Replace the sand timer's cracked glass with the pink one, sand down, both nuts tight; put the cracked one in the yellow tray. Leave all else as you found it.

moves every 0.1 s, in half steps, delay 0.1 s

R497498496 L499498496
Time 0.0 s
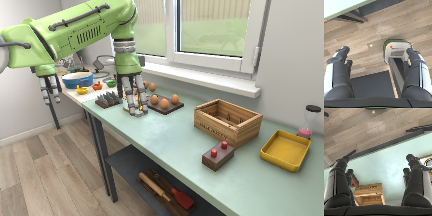C526 R472554375500600500458500591126t518426647i518574647m482574647r482426647e420507320 L379565424500600500542500409126t518574647i518426647m482426647r482574647e335529367

R497494496 L499494496
R500480498e502482502 L498482498e502484502
R500464498e502466502 L498464498e502468502
R499450496e502454502 L500448498e503458504
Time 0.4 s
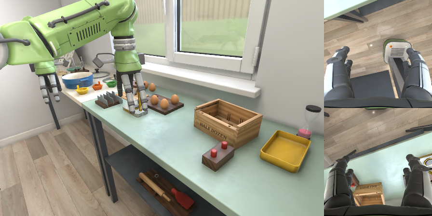C526 R472552375500600500458500591126t518426647i518574647m482574647r482426647e420505320 L379562424500600500542500409126t518574647i518426647m482426647r482574647e335528367

R497448494e502452500 L499448496e502456502
R497452496e502454500 L499452496e502456502
R497456496e502454502 L497454496e500458502
R498454498e502454502 L500452498e502456502
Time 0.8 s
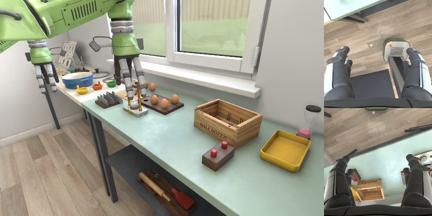C526 R472541375500600500458500591126t518426647i518574647m482574647r482426647e420495320 L379552424500600500542500409126t518574647i518426647m482426647r482574647e336518367

R500456498e502454502 L500456498e502456502
R499466496e502462500 L500466498e500462500
R499482496e500478500 L497482496e500478500
hold
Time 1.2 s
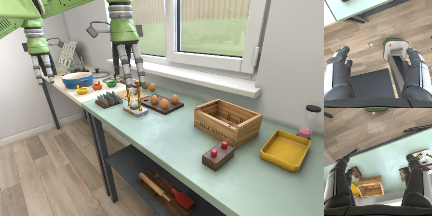C526 R472533375500600500458500591126t518426647i518574647m482574647r482426647e420486320 L380544424500600500542500409126t518574647i518426647m482426647r482574647e336509367

hold
hold
hold
hold
B502498504
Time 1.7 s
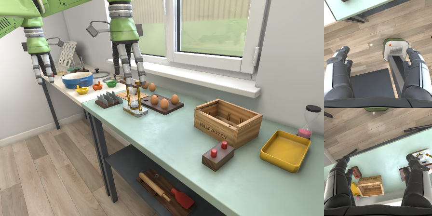C526 R472534375500600500458500591126t518426647i518574647m482574647r482426647e420486320 L379544424500600500542500409126t518574647i518426647m482426647r482574647e335509367

B508493513
R499498496 B515486524
L506498497 B521479535
B527474545
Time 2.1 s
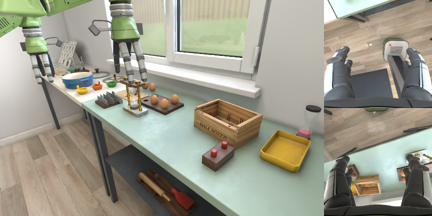C526 R473533380500600500453500589126t518426647i518574647m482574647r482426647e423485322 L378544425500600500547500412126t518574647i518426647m482426647r482574647e337508366

B534469554
B539465561
B543461568
B547459574
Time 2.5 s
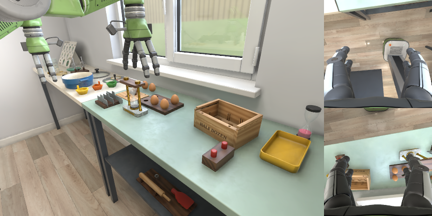C526 R480533396500600500440500580126t518426647i518574647m482574647r482426647e438485331 L378544425500600500560500420126t518574647i518426647m482426647r482574647e346508361

B550457578
B551456581
B551456582
B551456581
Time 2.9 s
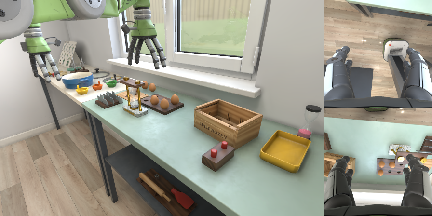C526 R482533422500600500423500564126t518426647i518574647m482574647r482426647e456485347 L377544426500600500577500436126t518574647i518426647m482426647r482574647e360508356

B550457579
B548458576
B544461570
B540464563
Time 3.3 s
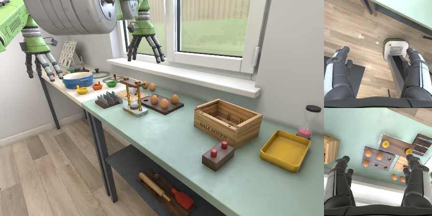C526 R478533446500600500410500544126t518426647i518574647m482574647r482426647e470485368 L375544427500600500590500456126t518574647i518426647m482426647r482574647e375508354

B535469556
B529473547
B523479538
B516484527
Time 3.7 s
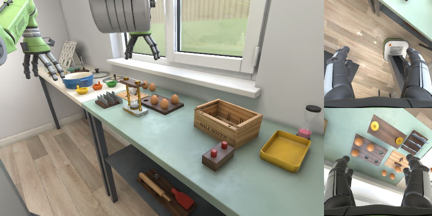C526 R473534463500600500405500530126t518426647i518574647m482574647r482426647e477485385 L374544427500600500595500470126t518574647i518426647m482426647r482574647e386508355

B510491516
hold
hold
hold
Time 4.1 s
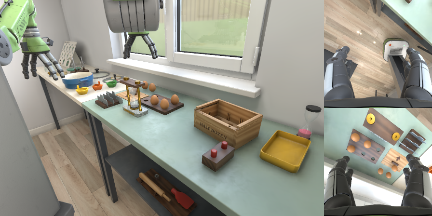C526 R471534467500600500403500526126t518426647i518574647m482574647r482426647e479486391 L374544427500600500597500474126t518574647i518426647m482426647r482574647e389508356

hold
hold
hold
Lt500501500i500499500m500499500r500501500
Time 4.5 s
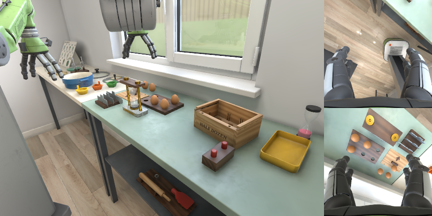C526 R470533466500600500403500526126t518426647i518574647m482574647r482426647e479485391 L373544427500600500597500474126t518574647i518426647m482426647r482574647e389508356

Lt500506497i500494497m500494497r500506497
Lt500515490i500484491m500484491r500516491
Lt500522484i500477485m500477485r500523485
Lt500521484i500478485m500478485r500522485
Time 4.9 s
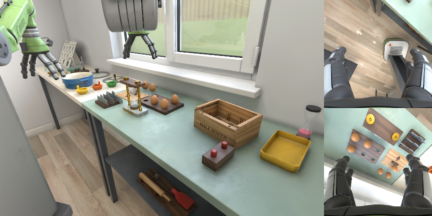C526 R471533467500600500403500526126t518426647i518574647m482574647r482426647e479485391 L373544427500600500597500474126t518585640i518416642m482416642r482584642e389508356

Lt500512489
hold
Lt500501499
hold
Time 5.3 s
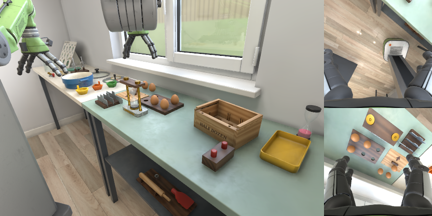C526 R471533467500600500403500526126t518426647i518574647m482574647r482426647e479485391 L373544427500600500597500474126t518599628i518398629m482398629r482602629e389508356

R501498494500502500500t500504500i500496500m500496500r500504500 L504500497t500495505i500504503m500504503r500496503
R500498490500510500500t500509500i500491500m500491500r500509500 L509504496504502497500t500495504i500510506m500510506r500490506
R501498484500520500500t500512500i500489500m500489500r500511500 L518510499505504495500t500496503i500505503m500505503r500495503
R503498473500536500500t500510500i500489500m500489500r500511500 L535522502510506490500t500494504i500505502m500505502r500496502
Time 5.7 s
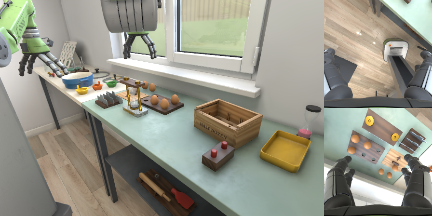C526 R470533466500600500405500531118t518433647i518567647m482567647r482433647e479486391 L374545427501600501596499473126t518596631i518404633m482404633r482596633e389509356

R505502460500554500500t500507500i500489500m500489500r500511500 L552534505516510485500t500498501i500501500m500501500
R507514448500574500500t500505500i500489500m500489500r500511500 L568546508521514480500t500491505i500513507m500513507r500487507
R506526440500588500500t500505500i500489500m500489500r500511500 L579552510524516477500t500499502i500502502m500502502r500497502
R507538434500596500500t500506500i500489500m500489500r500511500e507552446 L587554511528518477500t500495503i500512506m500512506r500490505e504538479
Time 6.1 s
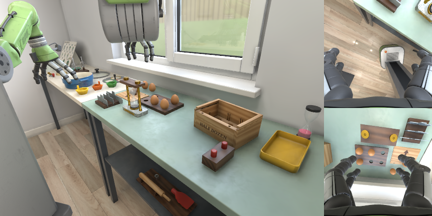C526 R471535457500600500427500569094t518443647i518553647m482553647r482447647e479493385 L386553429513598512593492465126t518590635i518412637m482412637r482589637e390518352

R502498498500500500500t500507500i500489500m500489500r500511500e500500502 L502498498500500500500t500502500i500497498m500497498r500503498e499502504
Rt500508500i500489500m500489500r500511500 Le496486523
Rt500509500i500489500m500489500r500511500
R500508498t500509500i500488500m500488500r500512500
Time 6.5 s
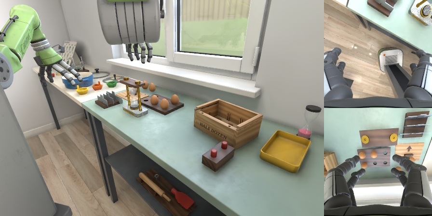C526 R471536456500600500434500575072t518452647i518540647m482540647r482460647e480496382 L389554429516598514593491463126t518591636i518411636m482411636r482589636e391521350

Rt500509500i500488500m500488500r500512500
Rt500509500i500494500m500494500r500506500
Rt500512499i500495499m500495499r500505499
Rt500512499
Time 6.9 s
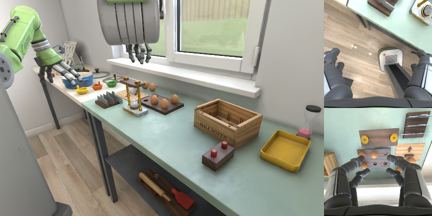C526 R471536456500600500433500575049t518464647i518529647m482529647r482471647e480496382 L389554430516598514593491463126t518591636i518410636m482410636r482590636e391521350

Rt500504499i500490498m500490498r500510498
Rt500512497i500476493m500476493r500524493
R501500496500504500500t500501500i500498500m500498500r500502500 L504502501
R502502489500510500500t500500501i500508502m500508502r500492502 L511504502502504502500
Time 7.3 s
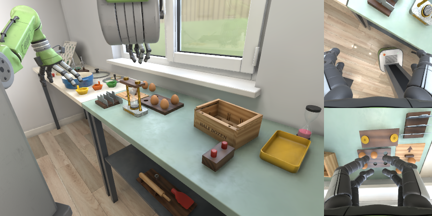C526 R471536456500600500434500575021t518476645i518513643m482513643r482487643e480496382 L389554430515598514593491463126t518591636i518410636m482410636r482590636e391521350

R503508481500522500500t500497502 L524512508504510501500
R503514471500536500500e502516477 L537520516507514503500
R504520463502552500500e504518465 L554528521511520504500e501516506
R504528453500566500500 L573534524522528508500
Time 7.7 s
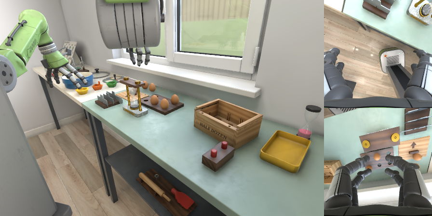C526 R472539452500600500450500587035t518474647i518525646m482525646r482475646e480498379 L395558433515598516590494456126t518591636i518410636m482410636r482590636e391524351

R503532447500574502500 L584538516532530509500
R503532447500574502500e505526450 L585538499542530507500e492548434
R504526453500566500500 L581538490548526498500
R501520461498552500500 L575540489549520487500
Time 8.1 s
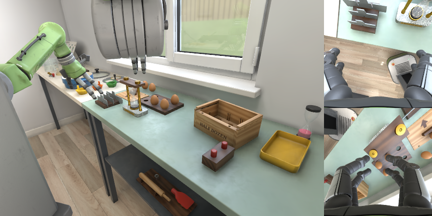C526 R472545442500600501500499600035t518474647i518526646m482526646r482474646e481505369 L412566436515592536578511439126t518591636i518410636m482410636r482590636e391531343

R502516475498534500500 L568540496547516477500
R500516488500518500500 L569544500541514468500
R501514496500508500500 L571542500534514461500
L571540498527514459500
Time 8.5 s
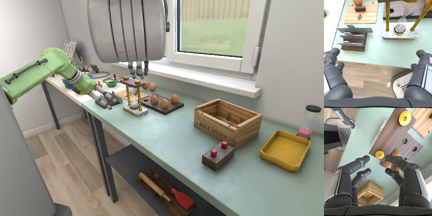C526 R472549437500600501522499598035t518474647i518526646m482526646r482474646e481509364 L428575436535574558573517434126t518591636i518410636m482410636r482590636e386535327

L568536494523512457500
L561530489517512458500
L551524489512510463500
L539520493509508472500
